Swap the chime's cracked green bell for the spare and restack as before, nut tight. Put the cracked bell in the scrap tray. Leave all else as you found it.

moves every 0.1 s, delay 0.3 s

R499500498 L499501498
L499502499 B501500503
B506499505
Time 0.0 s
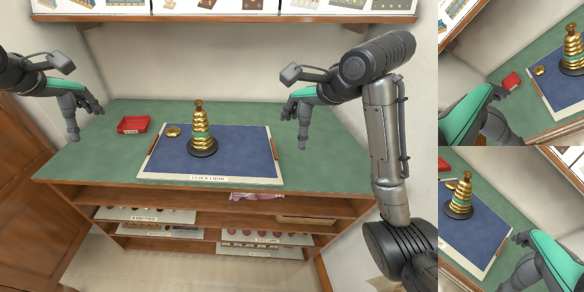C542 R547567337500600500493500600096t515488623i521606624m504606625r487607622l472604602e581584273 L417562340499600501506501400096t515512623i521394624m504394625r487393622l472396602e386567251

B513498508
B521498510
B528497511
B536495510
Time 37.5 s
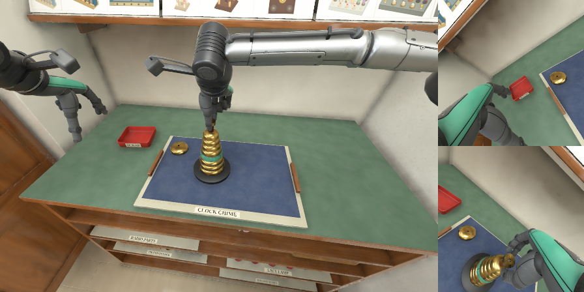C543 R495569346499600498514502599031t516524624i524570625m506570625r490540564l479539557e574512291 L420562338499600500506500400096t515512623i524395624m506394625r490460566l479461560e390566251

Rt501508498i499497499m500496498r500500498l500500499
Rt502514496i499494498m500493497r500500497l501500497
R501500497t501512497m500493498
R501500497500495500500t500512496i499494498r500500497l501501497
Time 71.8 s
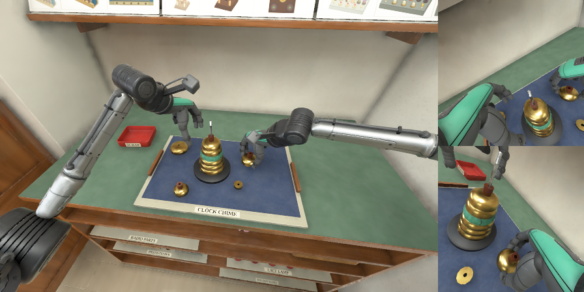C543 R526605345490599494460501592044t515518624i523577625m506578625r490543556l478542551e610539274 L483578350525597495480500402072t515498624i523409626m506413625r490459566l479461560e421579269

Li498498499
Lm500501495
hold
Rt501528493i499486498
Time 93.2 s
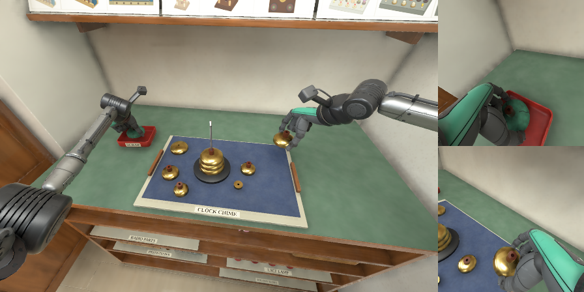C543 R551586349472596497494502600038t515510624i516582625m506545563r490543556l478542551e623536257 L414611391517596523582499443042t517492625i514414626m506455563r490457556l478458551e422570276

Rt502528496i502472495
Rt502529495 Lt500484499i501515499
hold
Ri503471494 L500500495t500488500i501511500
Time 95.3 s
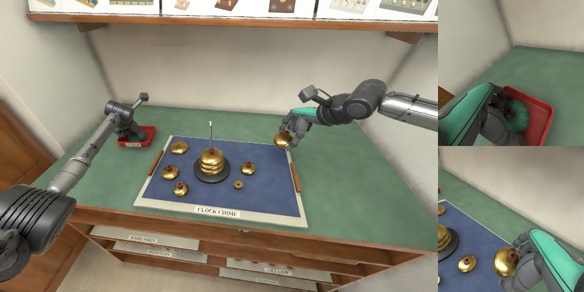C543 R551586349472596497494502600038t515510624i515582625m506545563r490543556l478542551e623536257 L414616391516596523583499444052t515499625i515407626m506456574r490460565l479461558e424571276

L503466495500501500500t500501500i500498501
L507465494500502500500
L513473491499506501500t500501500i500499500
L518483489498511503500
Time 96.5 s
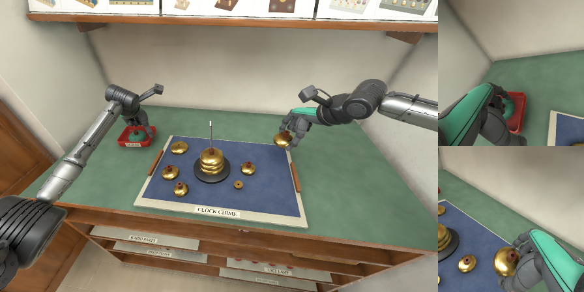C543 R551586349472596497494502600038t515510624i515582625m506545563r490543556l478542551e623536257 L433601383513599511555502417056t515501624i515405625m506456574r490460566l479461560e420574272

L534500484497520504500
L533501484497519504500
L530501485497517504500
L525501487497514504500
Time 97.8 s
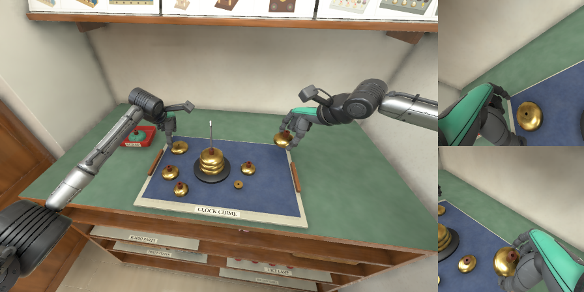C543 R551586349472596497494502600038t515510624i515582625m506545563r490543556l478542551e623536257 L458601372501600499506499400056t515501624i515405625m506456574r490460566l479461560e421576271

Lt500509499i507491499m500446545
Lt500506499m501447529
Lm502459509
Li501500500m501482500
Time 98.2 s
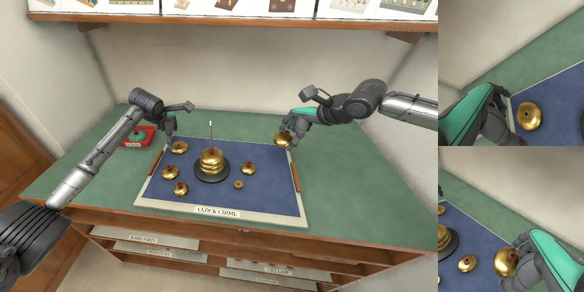C543 R551586349472596497494502600038t515510624i515582625m506545563r490543556l478542551e623536257 L458601372501600499506499400071t515508624i520398625m505446607r490460566l479461560e421576271

hold
L500501498t500498501i500503501m500504500
L506509499t500493501i500508501
L511518499t500490501i500508501
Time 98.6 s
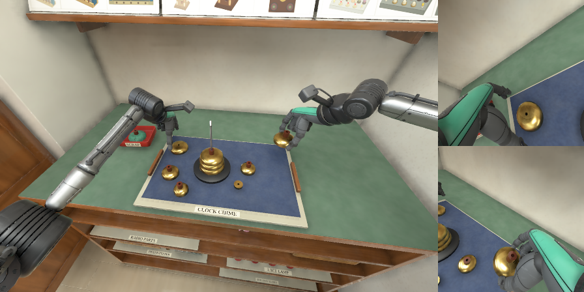C543 R551586349472596497494502600038t515510624i515582625m506545563r490543556l478542551e623536257 L458601372501600499506499400096t515512623i523394624m506395625r490460566l479461560e421576271

L511525499t500493501m500505500
L507525499i500503500m500505500
L503520499
L501514498t500501499
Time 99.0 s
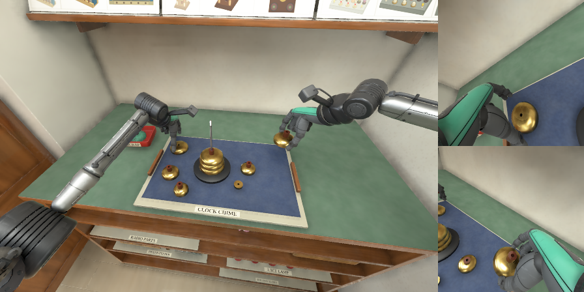C543 R551586349472596497494501600038t515510624i515582625m506545563r490543556l478542551e623536257 L461606372501600499506499400089t515505624i523402626m506400625r490460566l479461560e423577271

L499510497t500500499
L500509497t500501500i500501500m500502500
Lt500494501i500504500m500504500r500500499l500500499
Lt500488502i500507501m500506501r500500497l501500497
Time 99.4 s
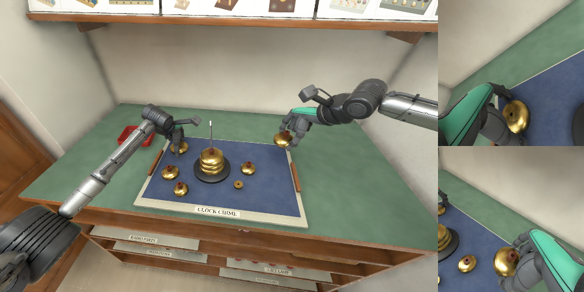C543 R551586349472596497494502600038t515510624i515582625m506545563r490543556l478542551e623536257 L462613373501600499506499400083t515503625i523404626m506405625r490460566l479461560e424580270

Lt500486501i500507501m500508501
Lr500500497
L499507497r500500497l501500497
Lm500505500
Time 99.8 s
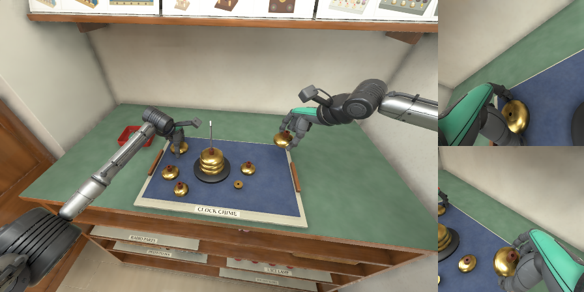C543 R551586349472596497494501600038t515510624i515582625m506545563r490543556l478542551e623536257 L462614373501600501506501400078t515500625i523408626m506405625r490460564l479461558e424581270

L499509497t500496500i500501500m500503500r500500497
L499509497499500500500t501489500i500506500m500509500r500500497l500499498
Lt501477499i500512500m500514499
Lt501474498i499514499m500515498r499499498l500499498
Lt502473497i499514499m500513498
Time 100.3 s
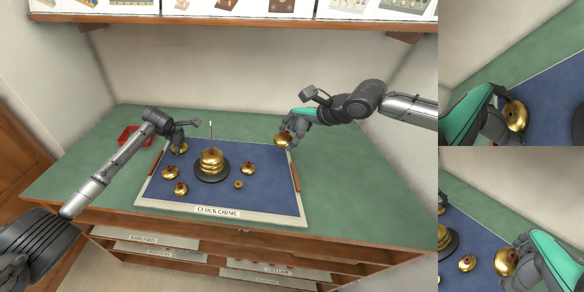C543 R551586349472596497494501600038t515510624i515582625m506545563r490543556l478542551e622536257 L462613373501600500506500400072t515496626i523410626m506408625r491460561l480461554e424580270

L499507498t502473496i499513499m500512498r499499498l500499499
L499502498t502472496m500513498
L499498498t502472496i499513499m500515498r500499499l500499499
L499494498i499514499l500499499
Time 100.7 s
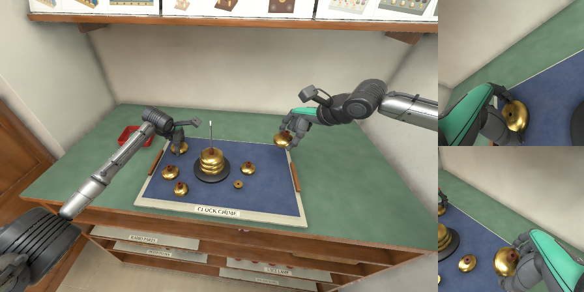C543 R551586349472596497494501600038t515510624i515582625m506545563r490543556l478542551e622536257 L463614373501600500506500400064t515493625i523414626m506415625r490460558l479460552e424580270

L499492498
Lt501472496m500516497r500498499
hold
L499499498
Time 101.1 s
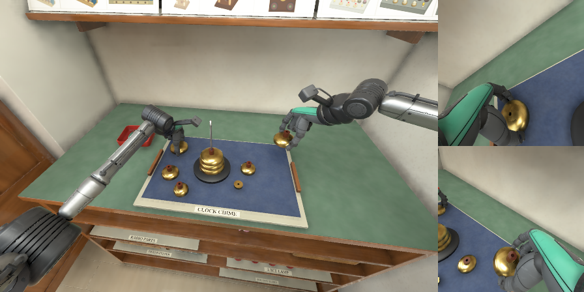C543 R551586349472596497494502600038t515510624i515582625m506545563r490543556l478542551e623536256 L462613372501600499506499400062t515492625i523415626m506415625r490459557l478458551e424580270

hold
L500499498
hold
R500500498
L500499498
hold
L500499498
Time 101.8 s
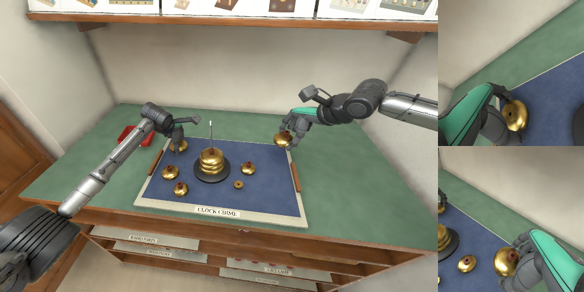C543 R551586349472596497494502600038t515510624i515582625m506545563r490543556l478542551e623536257 L462611373501600499506499400062t515492625i524415626m506415625r490457556l478458551e424580270

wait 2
L500484497
L501467496e504484513
L507452492501502500500e503481515
L514450485500505500500e505482514
L521450477500507500500
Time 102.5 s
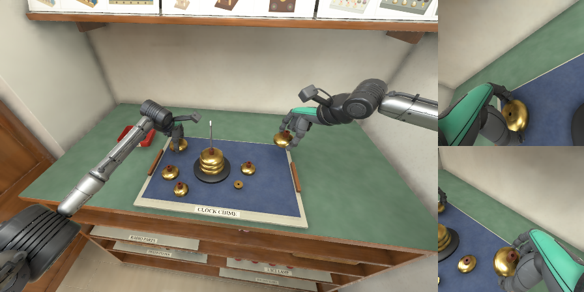C543 R551586349472596497494502600038t515510624i515582625m506545563r490543556l478542551e623536256 L463607372501600500506500400062t515492625i524415626m506415625r490457556l478458551e424579270

L525451473500508500500
L527454471500509500500t500472496
L528454471499509499500
L528454471499509500500
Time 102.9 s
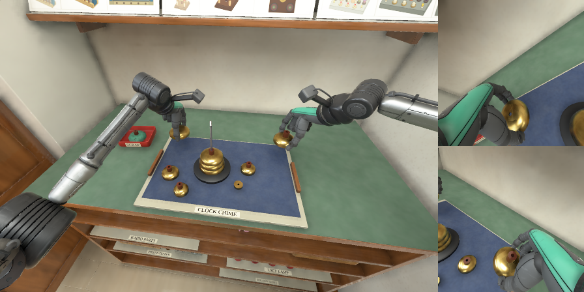C543 R551586349472596497494502600038t515510624i515582625m506545563r490543556l478542551e623536257 L468588366501600500499500400062t515492625i524415626m506415625r490457556l478458551e423574274

L528455471500509500500
L524462475500508500500
L518471481499506500500
L510484489
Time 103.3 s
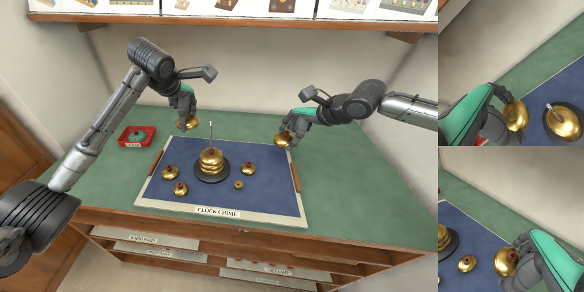C543 R551586349472596497494502600038t515510624i515582625m506545563r490543556l478542551e623536257 L479570356501600500487500401062t514492625i524415626m506415625r490457556l478458551e425570277

L503494495
hold
hold
hold
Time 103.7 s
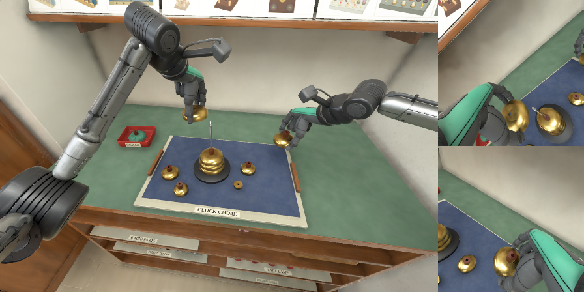C543 R551586349472596497494502600038t515510624i515582625m506545563r490543556l478542551e622536257 L485560350500600500480500402062t514492625i524415626m506415625r490457556l478458551e429565281

L512499495e506495504
L523500492e509491506
L528504491e508490506
L524509492e503491504
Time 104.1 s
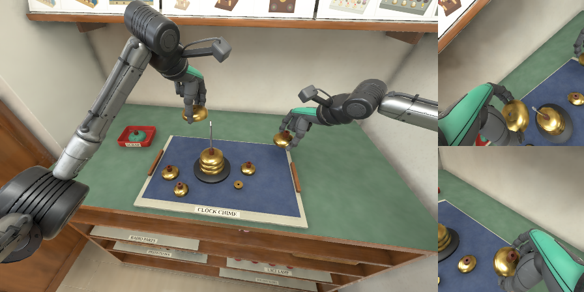C543 R551586349472596497494502600038t515510624i515582625m506545563r490543556l478542551e623536257 L486560350501600500480500402062t514492625i524415626m506415625r490457556l478458551e429565281

L514514495e497494502
L505516497e495500499
L500516498
L500513497500501499500
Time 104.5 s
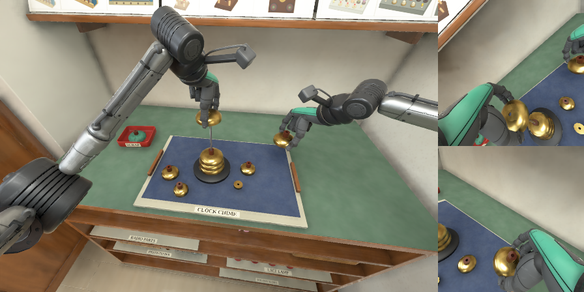C543 R551586349472596497494502600038t515510624i515582625m506545563r490543556l478542551e622536257 L496562347500600500480500402062t514492625i524415626m506415625r490457556l478458551e431562283

hold
L500502498
hold
hold
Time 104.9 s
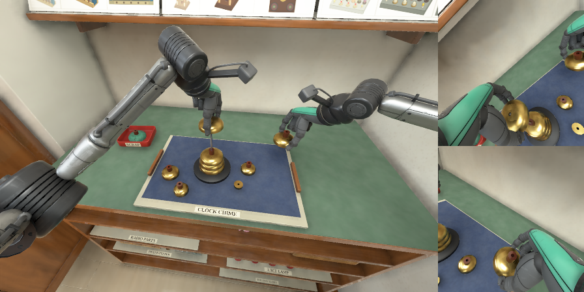C543 R551586349472596497494502600038t515510624i515582625m506545563r490543556l478542551e623536257 L496568347501600499480500402062t514492625i524415626m506415625r490457556l478458551e429564281

hold
L500508498
L500516498500500499500
L499521498499500494500
L499521498498500489500
L498525498497500485500t503472496
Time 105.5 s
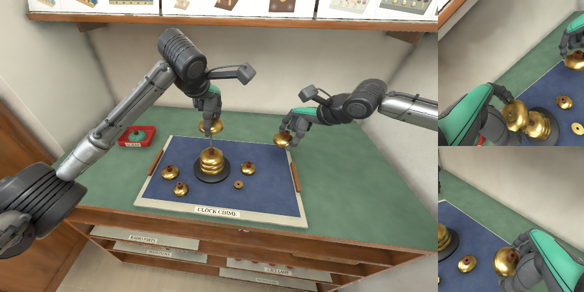C543 R551586349472596497494502600038t515510624i515582625m506545563r490543556l478542551e623536257 L496569347501600500480500402062t514492625i524415626m506415625r490457556l478458551e428564281

L498528498497500484500
L498525498497500486500
L498520498498499489500
L499520498499499494500
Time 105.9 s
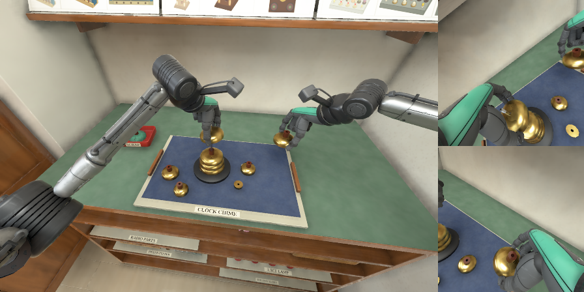C543 R551586349472596497494502600038t515510624i515582625m506545563r490543556l478542551e623536257 L496578347514599497480500402062t514492625i524415626m506415625r490457556l478458551e425572276

L500523498
L500521498
L500517497t501479498i499510500m500512498
L500509497t500493500i500503500m500504500
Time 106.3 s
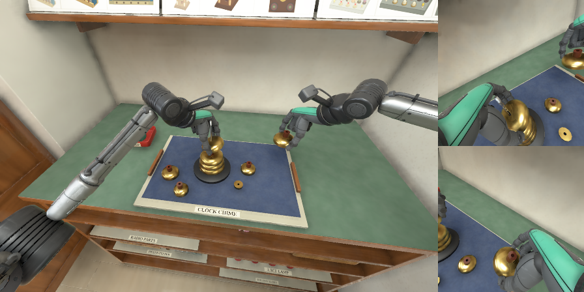C543 R551586349472596497494502600038t515510624i515582625m506545563r490543556l478542551e623536257 L496587347530595494480500402062t515492625i524415626m506415625r490457556l478458551e422579269

Lt500501500i500499500m500499500
Lt500501500i500499500m500499500
Lt500502500i500498500m500498500
Lt500502500i500498500
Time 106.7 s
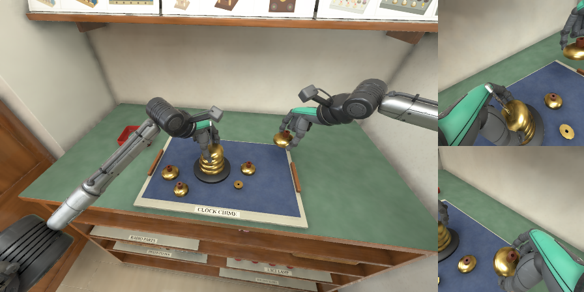C543 R551586349472596497494502600038t515510624i515582625m506545563r490543556l478542551e623536257 L496594347529595494480500402063t515492625i524415626m506414625r490457556l478458551e421582267

Lt500506500i500494500m500494500r500501501l500501501
Lt500507500i500492500m500491500r500501502
Lr500502506l501502505
L500500499t500504500m501497500r500501504l500501503
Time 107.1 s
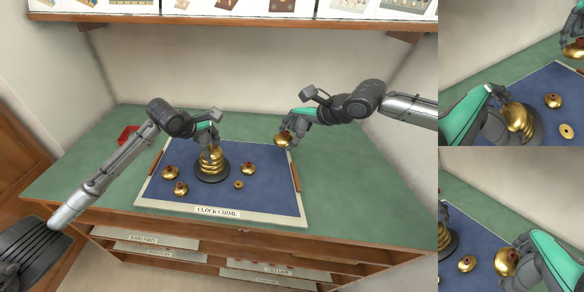C543 R551586349472596497494502600038t515510624i515582625m506545563r490543556l478542551e623536257 L496594347529595494480500402067t515494625i524412626m506411625r490457556l478458551e421582267

Ll501502506
Lr500502503
Lm500501500r500502503l501501504
Lr500501503
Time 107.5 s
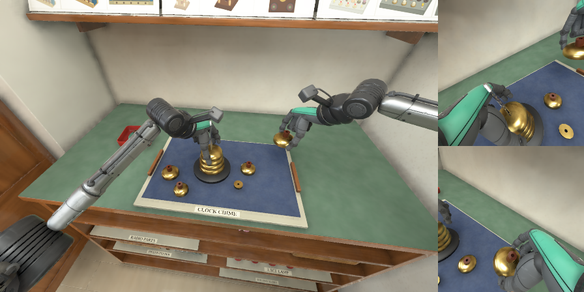C543 R551586349472596497494502600038t515510624i515582625m506545563r490543556l478542551e623536257 L496594347529595494480500402082t515501625i524405626m506403625r490459561l479460555e421582267

Lr500500502
hold
Lr500499502
hold
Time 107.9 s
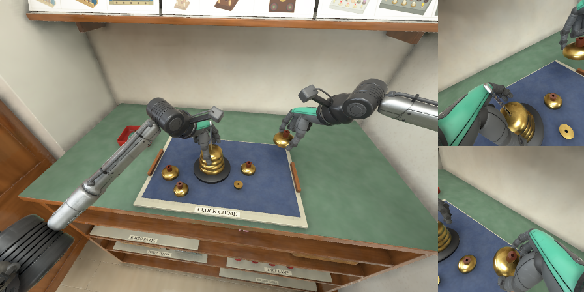C543 R551586349472596497494502600038t515510624i515582625m506545563r490543556l478542551e623536257 L496594347529595494480500402083t515503625i524405626m506404625r490461564l479461559e421582267

L499501498
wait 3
L487495501
L473489505i500501500m500503500
L460485509500499500500t500494500i500507500m500508500
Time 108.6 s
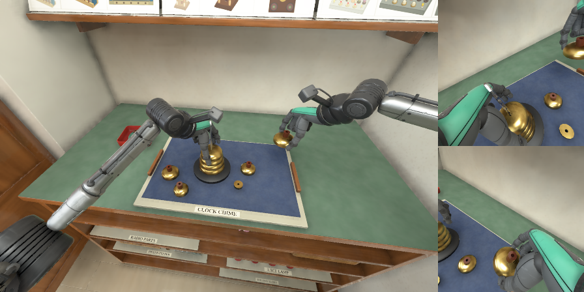C543 R551586349472596497494502600038t515510624i515582625m506545563r490543556l478542551e623536257 L496594347529595494480500402083t515503625i524405626m506404625r490460566l479461559e421582267

L456487511499497500500t500490500i500511500m500512500
L457494515499492502500i500510500m500512500
L461502518499486504500t500492499i500510500m500512500e495489506
L463508520498482505500t500492500i500505500m500505500
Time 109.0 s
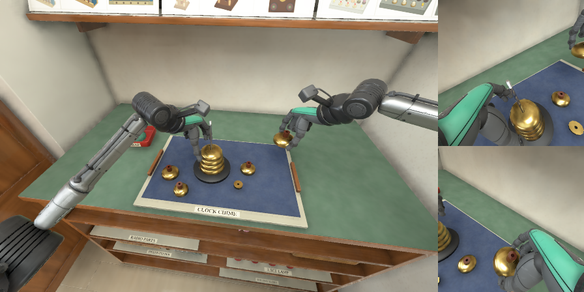C543 R551586349471596497494502600038t515510624i515582625m506545563r490543556l478542551e622536257 L487590349529595494481500402080t515502625i524407626m506407625r490460566l479461559e417580266

L462509521498480505500t500491500i500504500m500505500
L462509522498480505500t500497500i500504500m500502500
L462509522498481506500t500497500
L463509522498481506500i500502500m500502500
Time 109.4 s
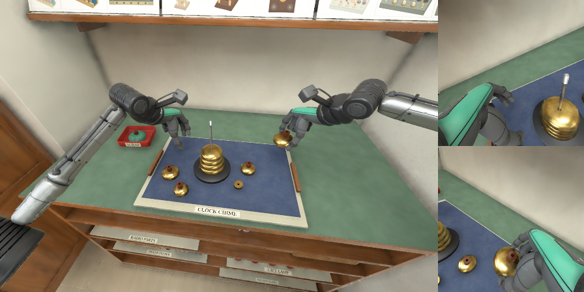C543 R551586349472596497494501600038t515510624i515582625m506545563r490543556l478542551e623536257 L471590357526596497497498400055t515490625i524419626m506421625r490460566l479461559e412577266

L463509522498481505500t501489499i499506499m500506499r500500498l500499499
L463509522499481505500t500499500i500501500m500501500r499500500l500500501
L463509522499481506500t500500499m500498500l500500501
L463509522498481506500t500504500r500500501l500500501
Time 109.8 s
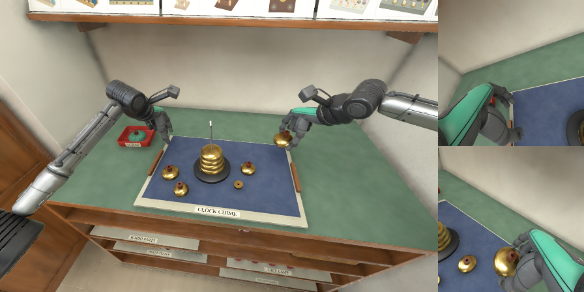C543 R551586349472596497494501600038t515510624i515582625m506545563r490543556l478542551e623536257 L455594366520598500525495403047t515485625i524423626m506423625r490460566l479461559e412574268

L463509522498481505500
L463510521498481505500i500499500
L464509520499481506500
L469507516499483505500
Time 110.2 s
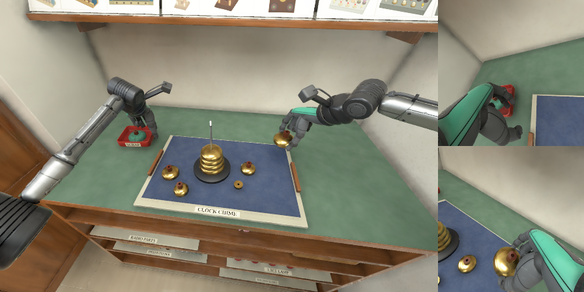C543 R551586349472596497494501600038t515510624i515582625m506545563r490543556l478542551e623536257 L440597376513599501549494413044t515483624i524424626m506424625r490460566l479461560e416570273

L474506512500486504500
L480503510500489504500
L479507502498489503500
L490501497499494502500
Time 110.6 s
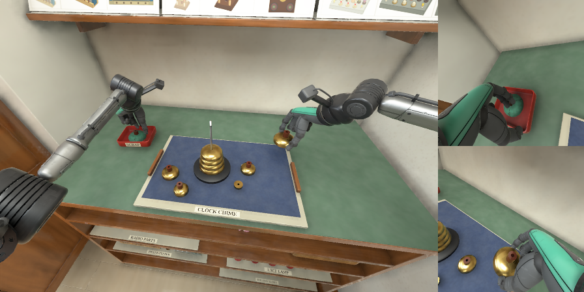C543 R551586349472596497494501600038t515510624i515582625m506545563r490543556l478542551e623536257 L425601385507600500570495429045t515484624i524423626m506423625r490460566l479461560e422563279

hold
L503496492
hold
hold
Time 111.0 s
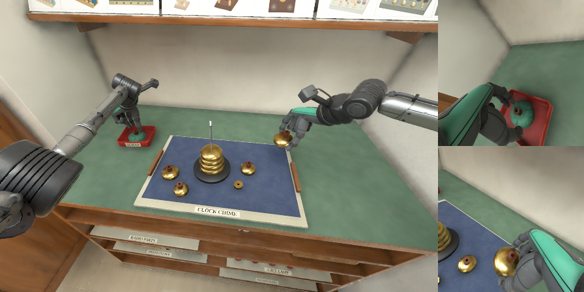C543 R551586349472596497494501600038t515510624i515582625m506545563r490543556l478542551e622536257 L416603389503600498580496440045t515484624i524423626m506423625r490460566l479461560e430555285

hold
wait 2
L508492496503507500500
L501498493502511500500
L497501493501515500500
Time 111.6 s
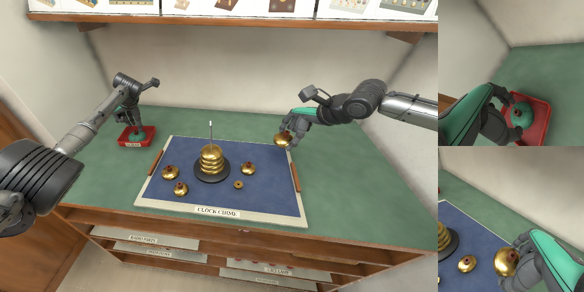C543 R551586349472596497494502600038t515510624i515582625m506545563r490543556l478542551e623536257 L417602390503600499579497439045t515484624i524423626m506423625r490460566l479461560e430554285

L494504493501517500500
L498499497502520500500
L497501496501520500500
L497500497501520500500
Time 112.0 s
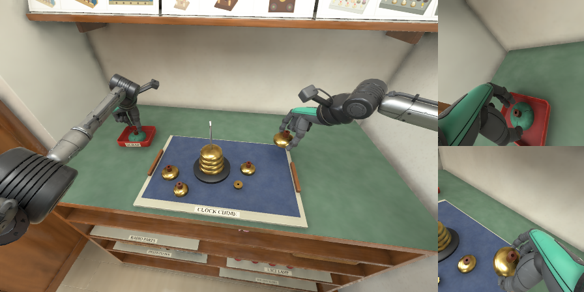C543 R551586349471596497494502600038t515510624i515582625m506545563r490543556l478542551e622536257 L416603390502600499571498430045t515484624i524423626m506423625r490460566l479461560e426558283

L497501497501519500500
L496501496501515500500
L498501495500511500500
L499500495500506500500
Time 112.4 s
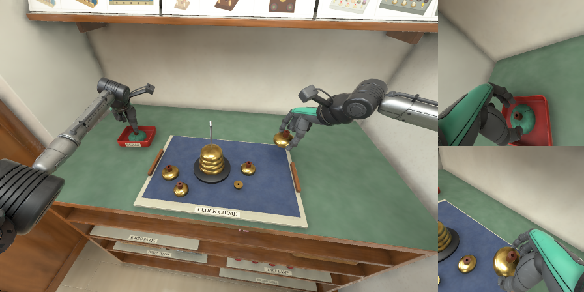C543 R551586349472596497494502600038t515510624i515582625m506545563r490543556l478542551e623536257 L415603391501600500549500413045t515484624i524423626m506423625r490460566l479461560e421561280

hold
L501499495501501499500
hold
L500500494
